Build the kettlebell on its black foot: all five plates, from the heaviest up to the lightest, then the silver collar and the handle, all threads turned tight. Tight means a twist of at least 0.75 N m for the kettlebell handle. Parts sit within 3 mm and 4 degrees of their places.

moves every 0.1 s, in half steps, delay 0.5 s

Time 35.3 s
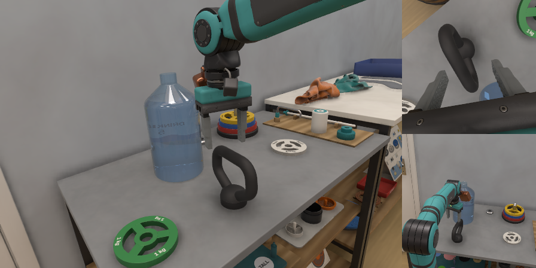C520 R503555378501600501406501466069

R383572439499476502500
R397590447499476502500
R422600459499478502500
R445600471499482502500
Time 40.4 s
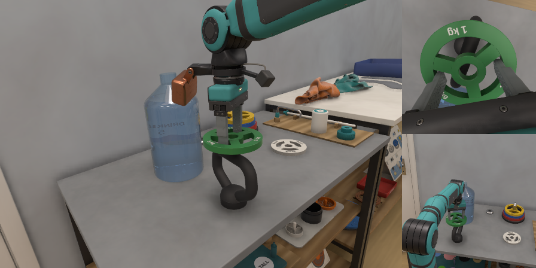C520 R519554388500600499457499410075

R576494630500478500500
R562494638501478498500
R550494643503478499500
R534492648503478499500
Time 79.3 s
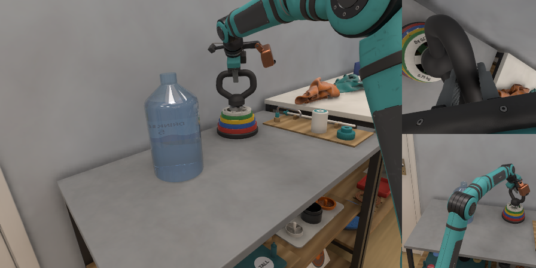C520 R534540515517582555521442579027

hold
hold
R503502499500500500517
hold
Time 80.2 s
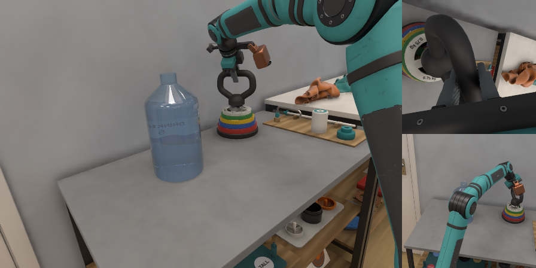C520 R535540515527582551536442573043

R485430466466500520500
R480434461463500521500
R474448456463498521500
R471472454462488518500
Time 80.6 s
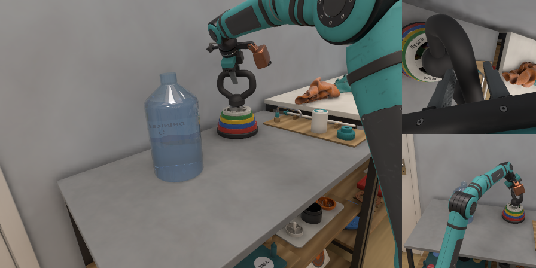C520 R534539514525583549537445575044

R469494457461478517460
R467518472461470517460
R467534489462466515468
R467544509465460513500
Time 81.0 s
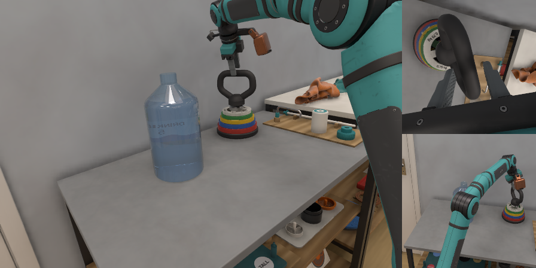C520 R532530509517593533542463583044

R471544523471456507500
R477534533482452504500
R485522540490450501500
R494510547496450503500
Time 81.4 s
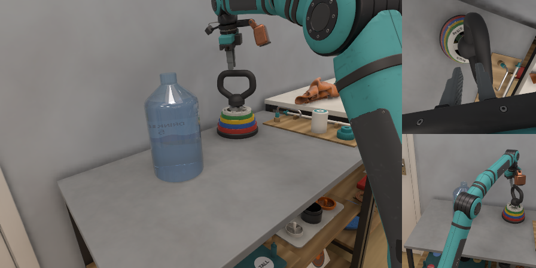C520 R526530503504599513533487594000

R505502553497450501500
R519502561500450500500
R537502564500450500500
R564500554502450501500
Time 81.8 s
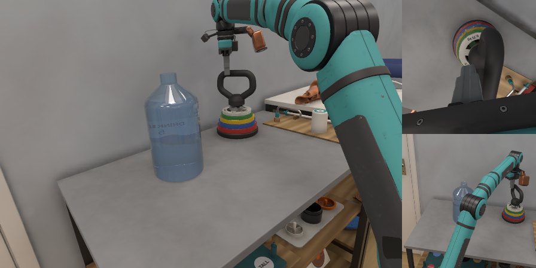C520 R522535507500600501512499599000

R588500536502452501500
R602498498502462501500
R605498460503474499500
R576496419
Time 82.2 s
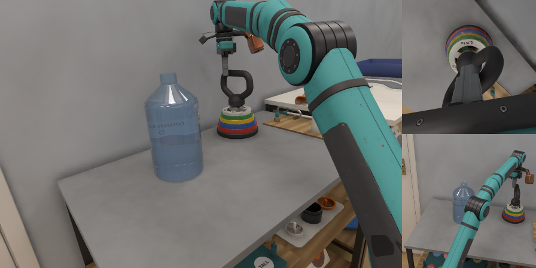C520 R523536515500600499485501599000

R537494393501494498500
R485494388
R438496406
R403500448
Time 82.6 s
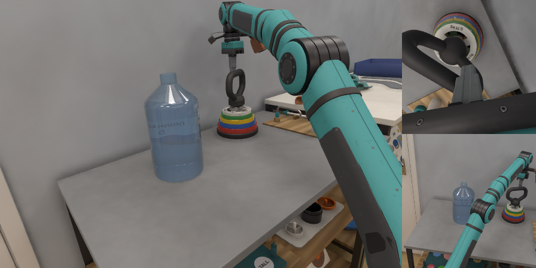C520 R535537520499600499461501592000

R389500490
R400500543
R430500584
R478500605
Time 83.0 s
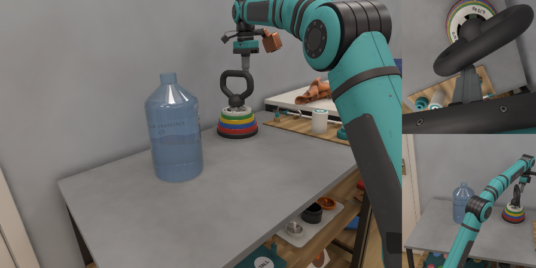C520 R541537506500600500458500591000

R528502605
R578500574
R607500537
R612500485
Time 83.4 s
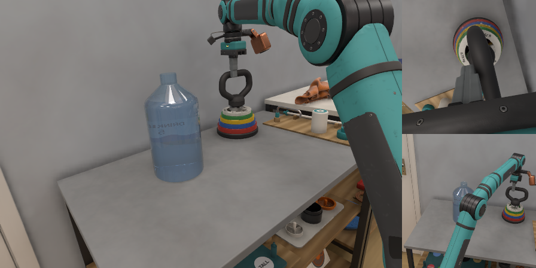C520 R526536505501600499458501591000

R596498439
R550494402
R509494386
R453496400
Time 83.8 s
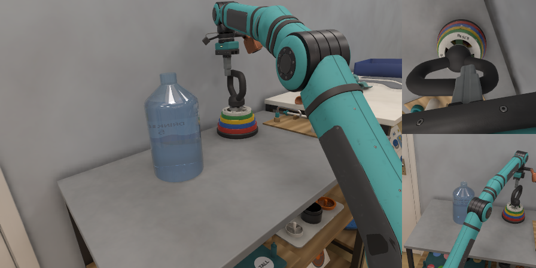C520 R529537519500600499457501590000

R413498430
R393500479
R391498526
R420500572
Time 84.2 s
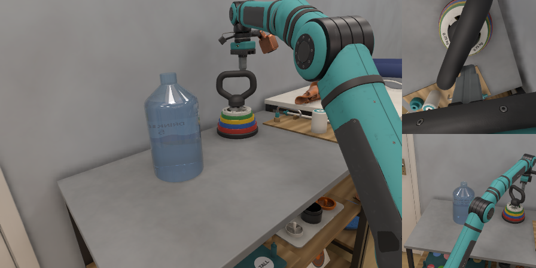C520 R542537509500600500458500591000

R459500601
R512502605
R562502590
R600500547
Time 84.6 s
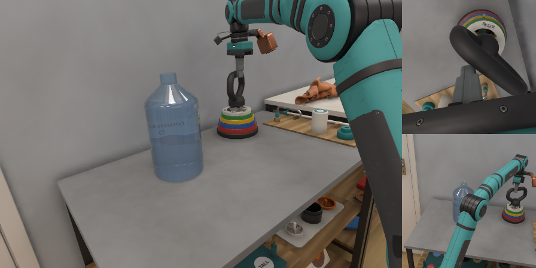C520 R529537502500600500458500591000

R615498503
R601498451
R572494412
R522496391
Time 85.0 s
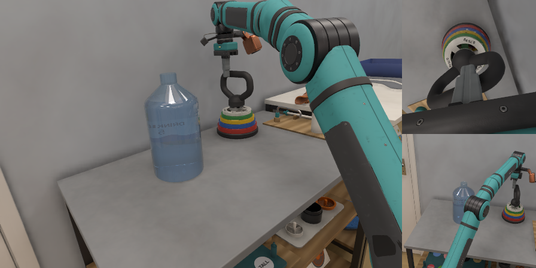C520 R525537517501600499457501590000

R474494391
R425498421
R396498460
R391498510
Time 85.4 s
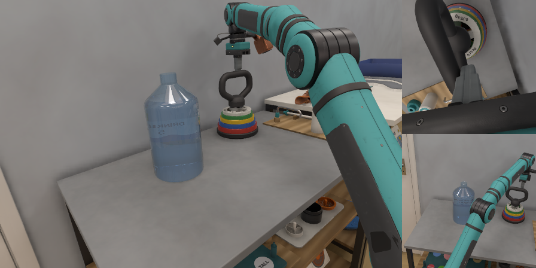C520 R541538515500600499458501591000

R404500556
R448502592
R491502610
R547502595
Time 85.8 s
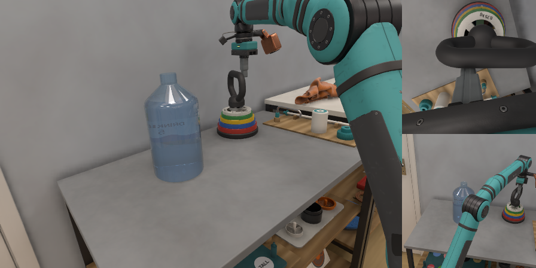C520 R537538502500600500458500591000

R589500566
R609498518
R613498474502498501500
R585496431502486501500
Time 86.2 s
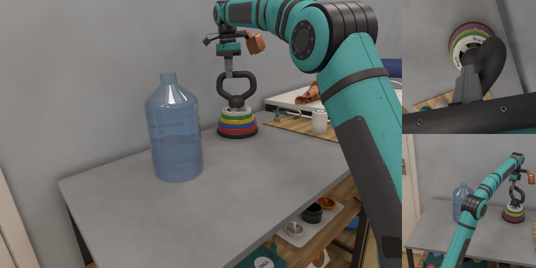C520 R523538512501600499458501591000

R550494407502474501500
R511494403501462498500
R477496414501456498500
R457500434499454497500
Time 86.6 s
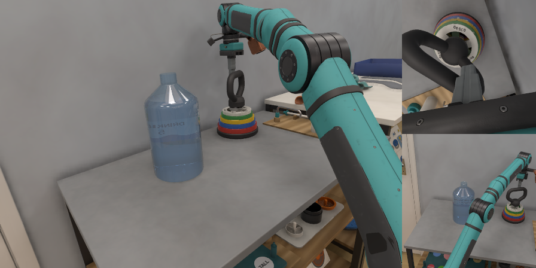C520 R535538520500600499458501591000

R447498452498454499500
R446498470500456500500
R450498483499458502500
R464498491500468500500
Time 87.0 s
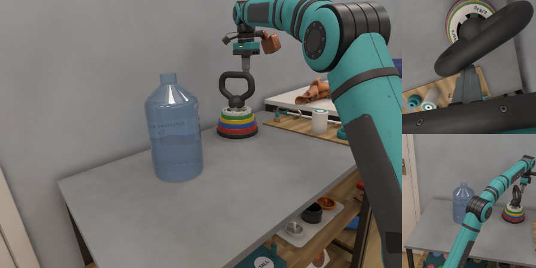C520 R542538506500600500443500582000

hold
hold
hold
hold
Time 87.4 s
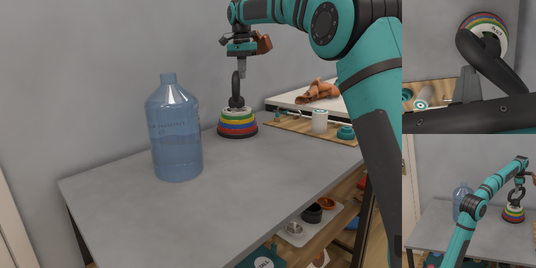C520 R535538500500600500427500568000

R501478498501498503500
R505460498501494503500
R507446504501494503500
R507444513
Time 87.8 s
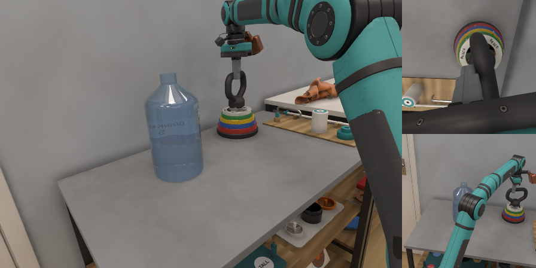C520 R532538500501600500420501560000

R502458533
R500474553500500500540
R500494557500500500540
R498514552500500500540
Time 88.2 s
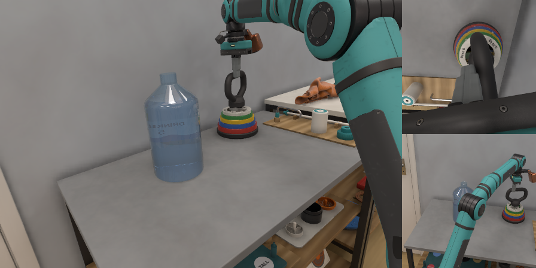C520 R532534500500600500418500558000

R500532532500500500532
R500546516
R500550504
R500542500
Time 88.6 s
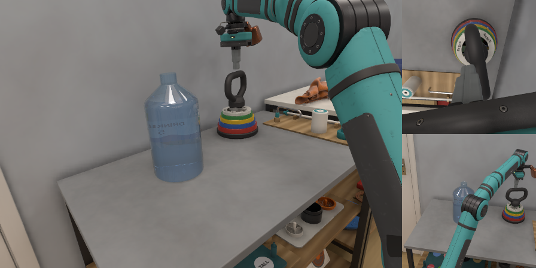C520 R532529506499600500418500557019

R501526498
hold
hold
R499498497500500500460
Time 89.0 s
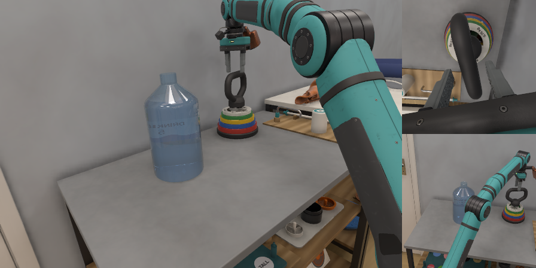C520 R532535511499600500418500557051

R499498497500500500460
R499498497500500500464
hold
hold
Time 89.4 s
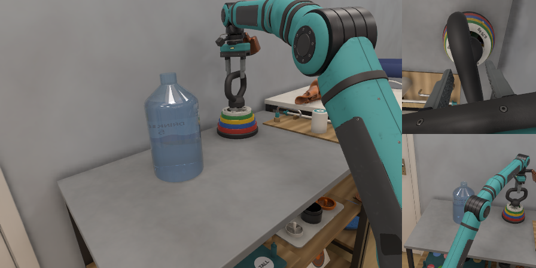C520 R532539511499600500418500557051

hold
R498498499500540500500
R498498499500580500500
R498498499500616500500
R498498499500626500500
R498496499500614500500
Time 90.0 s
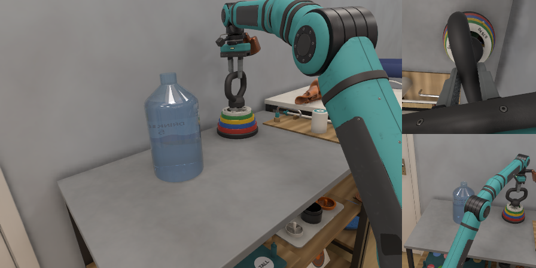C520 R532539511500600500418500557027

R499496497500596500500
R499496497500578500500
R499496497500568500500
R499496497500560500500
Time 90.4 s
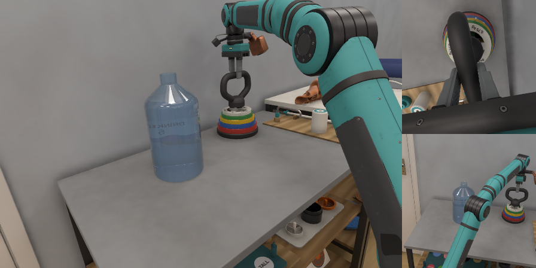C520 R532539511499600500455500590027

R499496497500554500500
R501496498500538500500
R501496498500524500500
hold
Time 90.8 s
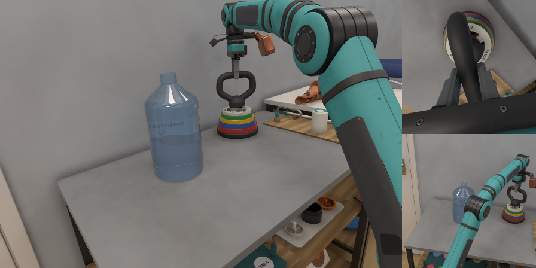C520 R532539511500600500500500600028

hold
hold
hold
hold
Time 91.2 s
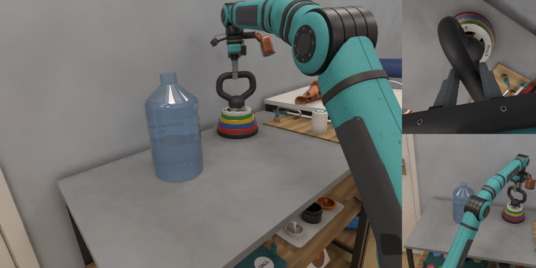C520 R532539511500600500520500598032

hold
hold
R504496497
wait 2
R504496497500498500528
R502496497500488500500
R501494498500480500500
R499490497500478500500
R499474497500482500500
R499452497
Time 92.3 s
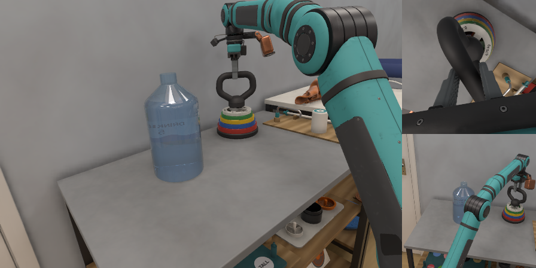C520 R532539511500600500521500598033

R501426498
R501406498
R501398498
R499398497
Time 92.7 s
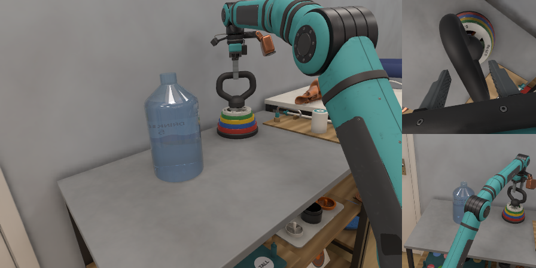C520 R533538511500600500512500599060

R499410497
R499428497
R500452496
hold
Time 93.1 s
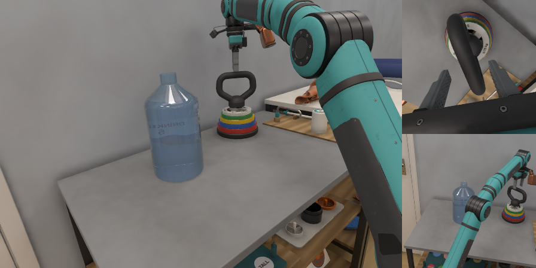C520 R533525511500600500508500600060

hold
hold
hold
hold
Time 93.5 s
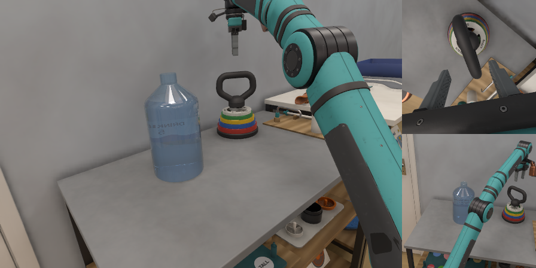C520 R532513511500600500508500600060

hold
hold
hold
R499498497
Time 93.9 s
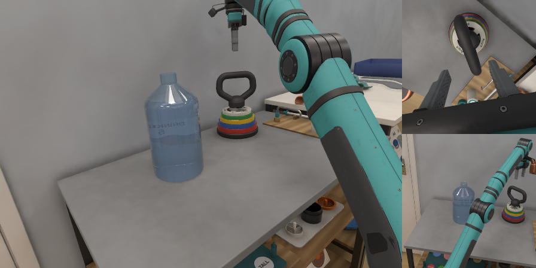C520 R532512511500600500508500600060

hold
hold
hold
hold
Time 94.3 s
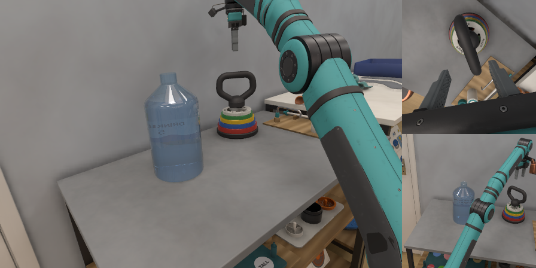C520 R532512511500600500508500600060

hold
hold
hold
hold
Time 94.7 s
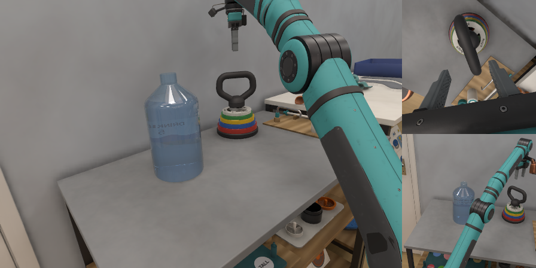C520 R532512511500600500508500600060

done
